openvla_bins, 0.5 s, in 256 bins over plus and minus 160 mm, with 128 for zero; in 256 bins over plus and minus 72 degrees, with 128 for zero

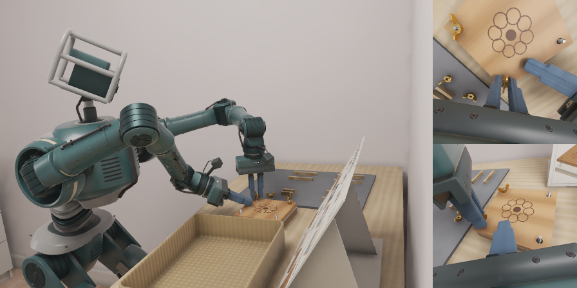R 93 173 1203, 93 37 8, 0 22 -97, 0. L 124 153 1244, 7 97 23, -99 10 -13, 13. Base. Camera 493, -9 -97 -22

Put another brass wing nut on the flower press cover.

128 128 128 128 128 128 0 128 132 129 128 128 128 79 128 128 128
